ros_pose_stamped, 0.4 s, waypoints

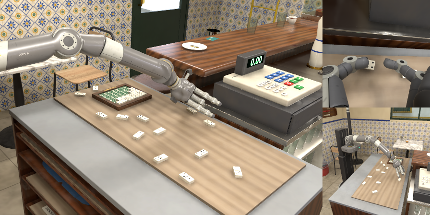R 1012 -76 59, 72 -1 -69, 15 -97 17, 31, tips 0 -28 158, 30 125 157, 0 26 160, -30 123 158. Base. Camera 81 -1200 738, 49 75 -44, 85 -52 7
pose: {position: {x: 1.0118, y: -0.0758, z: 0.0587}, orientation: {x: 0.913, y: 0.101, z: 0.391, w: 0.049}}
gripper: {position: 0.0306}
thumb: {thumb_x: 0.0000, thumb_y: -0.0279, thumb_z: 0.1577}
index: {index_x: 0.0303, index_y: 0.1246, index_z: 0.1570}
middle: {middle_x: 0.0000, middle_y: 0.0259, middle_z: 0.1596}
ring: {ring_x: -0.0303, ring_y: 0.1233, ring_z: 0.1583}
base: {forward: 0.0000, left: 0.0000, turn_left: 0.000}

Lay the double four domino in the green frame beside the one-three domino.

pose: {position: {x: 1.0135, y: -0.0826, z: 0.0361}, orientation: {x: 0.913, y: 0.101, z: 0.392, w: 0.048}}
gripper: {position: 0.0307}
thumb: {thumb_x: 0.0000, thumb_y: -0.0280, thumb_z: 0.1576}
index: {index_x: 0.0303, index_y: 0.1250, index_z: 0.1573}
middle: {middle_x: 0.0000, middle_y: 0.0260, middle_z: 0.1595}
ring: {ring_x: -0.0303, ring_y: 0.1250, ring_z: 0.1567}
